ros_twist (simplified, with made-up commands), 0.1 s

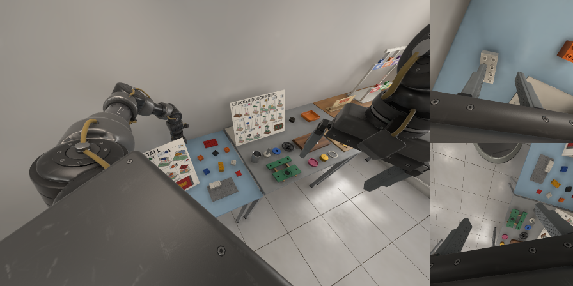R 382 -50 551, 0 0 -100, 0 100 0, 110. L 432 590 58, 0 0 -100, -13 -99 0, 50. Base. Camera 109 49 806, 50 40 -77, 62 -78 0

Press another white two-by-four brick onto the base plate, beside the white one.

right_twist: {linear: {x: 0.000, y: 0.000, z: 0.000}, angular: {x: 0.00, y: 0.00, z: 0.00}}
right_gripper: {position: 0.110}
left_twist: {linear: {x: -0.040, y: 0.078, z: -0.010}, angular: {x: 0.00, y: 0.00, z: 0.00}}
left_gripper: {position: 0.051}
cmd_vel: {linear: {x: 0.000, y: 0.000}, angular: {z: 0.00}}
